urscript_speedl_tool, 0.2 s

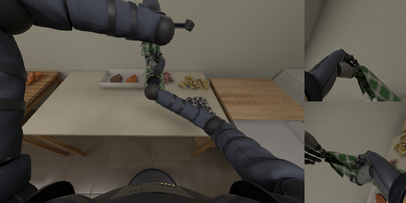R -7 252 532, -51 -26 82, 85 0 53, 34, tips 15 22 124, 21 71 125, 4 72 125, -13 72 121, -28 74 109. L -7 120 557, -18 57 80, 13 82 -56, 0, tips 21 -48 121, 23 -60 127, 5 -46 121, -13 -49 122, -28 -52 110. Base. Head 0 50. Camera 1472, 0 77 64, 100 0 0

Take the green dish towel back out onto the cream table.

speedl(in_tool([0.001, 0.006, 0.057, 0.00, 0.00, 0.00]), a=5) # right
rq_move(165) # right
set_thumb([0.000, 0.000, 0.000]) # right
set_index([0.000, 0.000, 0.000]) # right
set_middle([0.000, 0.000, 0.000]) # right
set_ring([0.000, 0.000, 0.000]) # right
set_little([0.000, 0.000, 0.000]) # right
speedl(in_tool([0.000, 0.000, 0.000, 0.00, 0.00, 0.00]), a=5) # left
rq_move(255) # left
set_thumb([0.000, 0.000, 0.000]) # left
set_index([0.000, 0.000, 0.000]) # left
set_middle([0.000, 0.000, 0.000]) # left
set_ring([0.000, 0.000, 0.000]) # left
set_little([0.000, 0.000, 0.000]) # left
set_base([0.000, 0.000, 0.00])
set_head([0.00, 0.00])
